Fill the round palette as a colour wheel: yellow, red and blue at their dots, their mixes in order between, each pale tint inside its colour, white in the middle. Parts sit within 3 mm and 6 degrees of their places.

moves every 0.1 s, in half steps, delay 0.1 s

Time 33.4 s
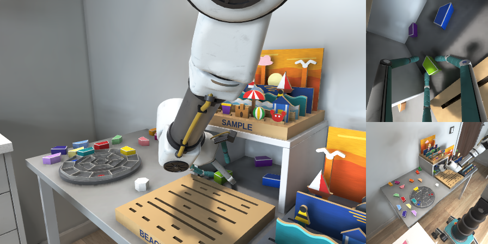C513 R527576427544566560460575447052t500468700i527516700m472516699e508473313

hold
hold
hold
R496496502
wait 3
Rt500503500i497499500m502499500
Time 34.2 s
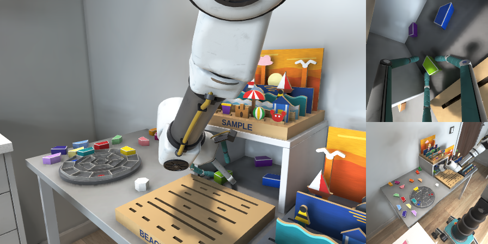C513 R527576427544567560460575447052t500468700i527516700m472516699e508473313

Rt500508500i493496500m507496500
Rt500512500i490494500m510494500
Rt500501500i498499500m501499500
Rt500505499i493496498m506497499
Rt500505498i491495497m508496497
hold
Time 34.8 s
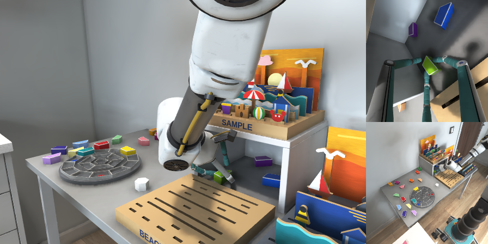C513 R527576427544567560460575447034t500477699i520511699m478512699e508473313

Rt500504499i491496498m509496498
hold
hold
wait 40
R496496500
R492490492506502494500
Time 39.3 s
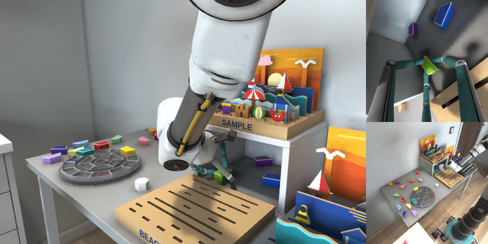C513 R527576427544567560460575447028t500483698i519508699m479510699e508473313

R487486483515502491500
R480480471523502485500
R474472462525502483500
R465458454521502485500
R459448446513500489500
